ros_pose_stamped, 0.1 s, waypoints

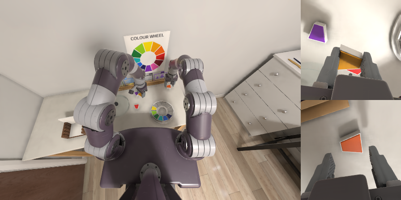R 564 -168 854, -1 0 -100, 11 -99 0, 60. L 441 69 898, 1 1 -100, -75 -66 -1, 38. Base. Head 0 60. Camera 11 -1 1560, 49 0 -87, 0 -100 0
right_pose: {position: {x: 0.5644, y: -0.1680, z: 0.8544}, orientation: {x: -0.999, y: -0.054, z: 0.005, w: 0.000}}
right_gripper: {position: 0.0599}
left_pose: {position: {x: 0.4412, y: 0.0688, z: 0.8977}, orientation: {x: -0.910, y: 0.414, z: -0.003, w: 0.005}}
left_gripper: {position: 0.0379}
base: {forward: 0.0000, left: 0.0000, turn_left: 0.000}
head: {pan: -0.001, tilt: 1.051}

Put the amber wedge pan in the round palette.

right_pose: {position: {x: 0.5691, y: -0.1704, z: 0.8535}, orientation: {x: -0.999, y: -0.052, z: 0.002, w: 0.000}}
left_pose: {position: {x: 0.3948, y: -0.0322, z: 0.8738}, orientation: {x: -0.912, y: 0.411, z: -0.003, w: 0.000}}
left_gripper: {position: 0.0321}
base: {forward: -0.0004, left: 0.0000, turn_left: 0.000}
head: {pan: 0.003, tilt: 1.039}
